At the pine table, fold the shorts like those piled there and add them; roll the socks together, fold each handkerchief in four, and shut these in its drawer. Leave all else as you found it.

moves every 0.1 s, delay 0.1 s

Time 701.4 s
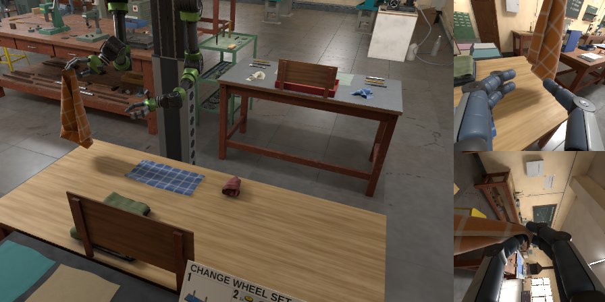C532 R330635630422499437501400501000t500497645i512503648m488504647e359661739 L385698651423517438437500578043t500530645i512470646m488471647e458668754

R502500500500507500500 L483506491498497500500t500497499i500502500m500503499
R502499500500509500500 L478507488497497500500t500501500m500501500
R502499500500510500500 L475508486497497500500t500503501m500498501
R502499500500511500500 L474509485496497500500
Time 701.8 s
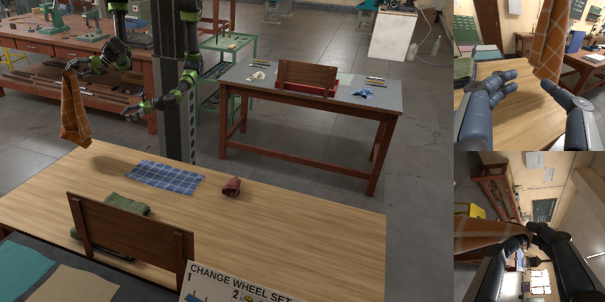C532 R331635630416499445501400500000t500497645i512503648m488504647e361659735 L378701647425515435435502576039t500528645i512472646m488473646e458669749

R503500500500511500500 L473509484496496500500
R502499500500511500500t500527482 L473510485496496501500
R502499500500511500500 L473509485497496501500
R502499500499510500500 L474509485497497500500
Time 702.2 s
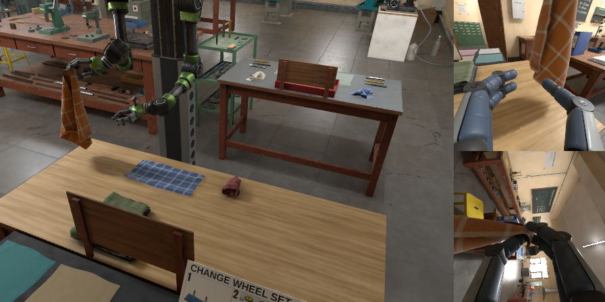C532 R331635630410499457501400500000t500497645i512503648m488504647e363656730 L369704641428511431431505572040t500529645i512472646m488472647e456669741

R502499500499510500500 L474509484497497500500
R502499500500511500500 L473509484496497500500
R502499500500511500500 L473509485496496500500
R502499500500510500500 L475509486497496500500
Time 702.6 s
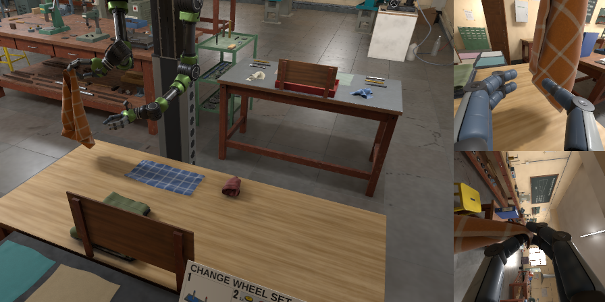C532 R332635629405499468502400500000t500497645i512503648m488504647e365652724 L359707635431507428428508569040t500529645i512472646m488472647e451669732

R502499500500509500500 L478508488497497500500
R501499500500507499500 L482506491498498500500
R501498501500505499500 L487504494
R500499502500503500500 L493502497499499500500
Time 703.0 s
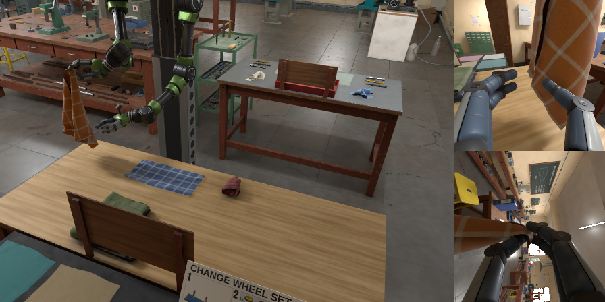C532 R333635629403499477501400500000t500497645i512503648m488504647e367649720 L353710631434505425426510567040t500529645i512472646m488472647e446668726

L497500499
hold
hold
hold
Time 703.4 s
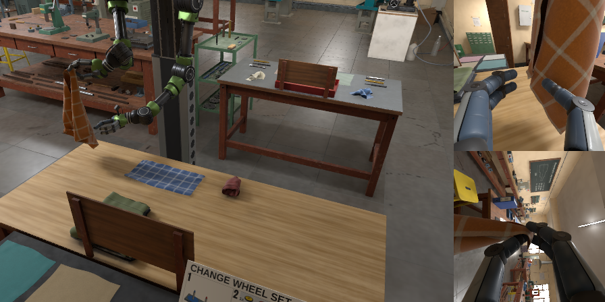C532 R333635629402499478501400500000t500497645i512503648m488504647e367648720 L352710630434505425426510566040t500529645i512472646m488472647e446668725

hold
hold
hold
hold
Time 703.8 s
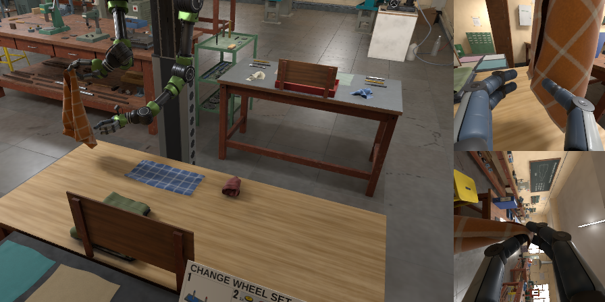C532 R333635629402499478501400500000t500497645i512503648m488504647e367648720 L352710630434505425426510566040t500529645i512472646m488472647e446668725

hold
hold
hold
hold
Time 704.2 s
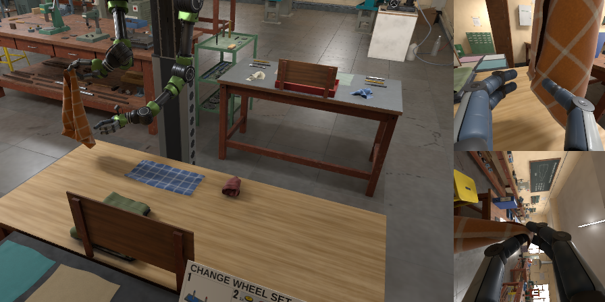C532 R333635629402499478501400500000t500497645i512503648m488504647e367648720 L352710630434505425426510566040t500529645i512472646m488472647e446668725

hold
L498499499
L497499497
L494499493
L492500491
L490500489
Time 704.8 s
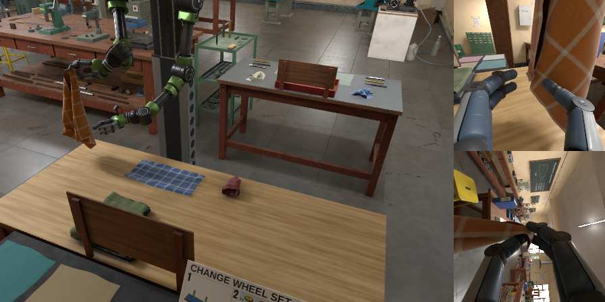C532 R333635629402499478501400500000t500497645i512503648m488504647e367648720 L351710629434505425426510566040t500529645i512472646m488472647e444668722

L489500488
L489500488
L489500487
L489499487
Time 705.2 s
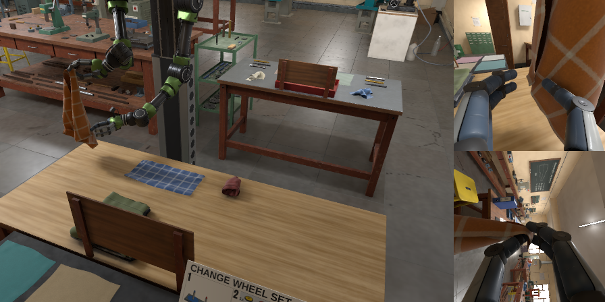C532 R333635629402499478501400500000t500497645i512503648m488504647e367648720 L347711624434505425426510566040t500529645i512472646m488472647e440666717

L490500487
L490499488
L491500488
L492500491
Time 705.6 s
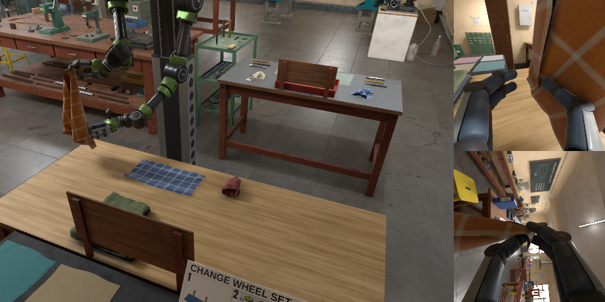C532 R333635629402499478501400500000t500497645i512503648m488504647e367648720 L343711619434505425426510566040t500529645i512472646m488472647e436664711

L494499493
L497499497
hold
hold
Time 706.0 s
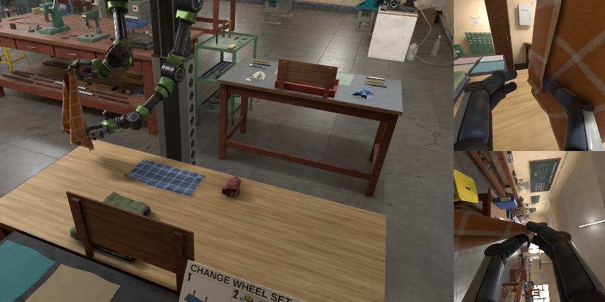C532 R333635629402499478501400500000t500497645i512503648m488504647e367648720 L341711617434505425426510566040t500529645i512472646m488472647e434662708

L500499501
hold
R500499501
hold
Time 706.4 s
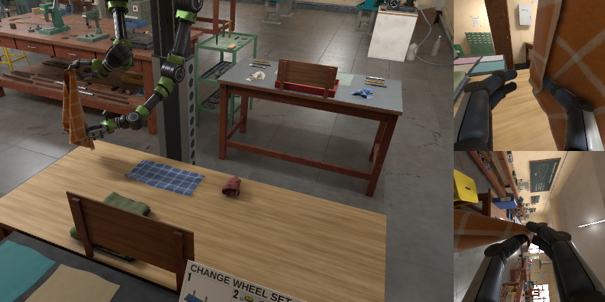C532 R333635629402499478501400500000t500497645i512503648m488504647e367648720 L341711617434505425426510566040t500529645i512472646m488472647e434662708

hold
hold
hold
hold
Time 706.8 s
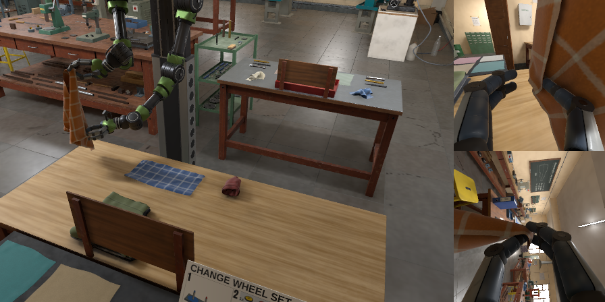C532 R333635629402499478501400500000t500497645i512503648m488504647e367648720 L341711616434505425426510566040t500529645i512472646m488472647e434662708

hold
hold
hold
hold
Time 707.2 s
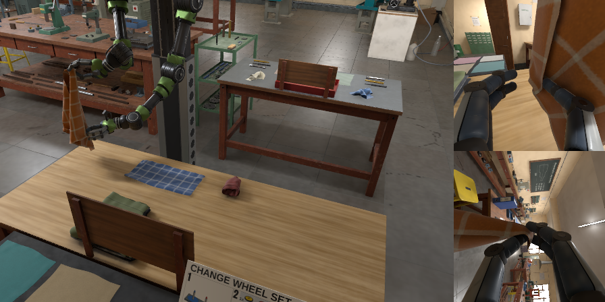C532 R333635629402499478501400500000t500497645i512503648m488504647e367648720 L341711616434505425426510566040t500529645i512472646m488472647e434662708

hold
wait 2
R499499502500499500500
R499499501500498500500
R498499501499496500500
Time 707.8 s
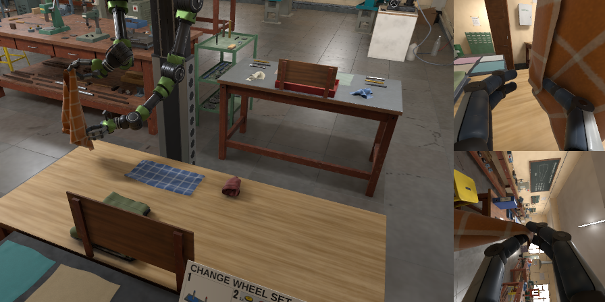C532 R333635629403499478501400500000t500497645i512503648m488504647e367649720 L341711616434505425426510566040t500529645i512472646m488472647e434662708

R498499501499494500500
R497500501500492500500
R497500501500490500500
R496499500500489500500
